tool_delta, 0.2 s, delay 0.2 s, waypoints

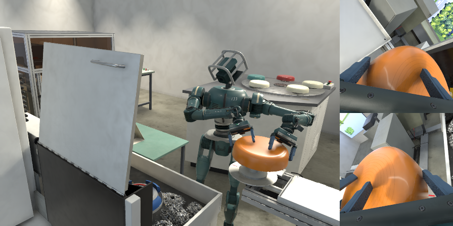R 413 586 1281, 0 56 -83, -86 42 29, 110. L 580 590 1176, -40 63 -66, -89 -44 12, 110. Base. Camera 1747, 1 32 95, 100 -3 0

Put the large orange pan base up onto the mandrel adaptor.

R529518453506498501500 L492566475496499499500 B501500500
